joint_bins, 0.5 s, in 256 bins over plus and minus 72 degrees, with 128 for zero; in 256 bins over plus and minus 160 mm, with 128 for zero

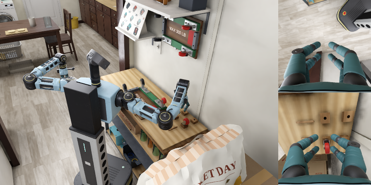R joints 107 110 -88 110 -90 106 -141, 304 -531 140, 4 -1 -100, 78 -62 4, 30, tips 18 -23 131, 19 23 131, -19 23 131, -19 -23 131. L joints 79 126 -61 133 -71 100 -129, 231 448 165, 0 0 -100, -75 -66 0, 19, tips 18 17 131, 19 -18 131, -19 -18 131, -19 17 131. Torso joints 593. Base. Camera -942 -756 1129, 75 34 -57, 41 -91 1

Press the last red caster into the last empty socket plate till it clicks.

116 131 134 117 128 124 114 69 128 128 128 128 128 128 128 128 128 128 128 128 128 128 128 128 128 128 128 42 128 128 128 128 128 128 128 128 128 128 128 128 129 128 128 128
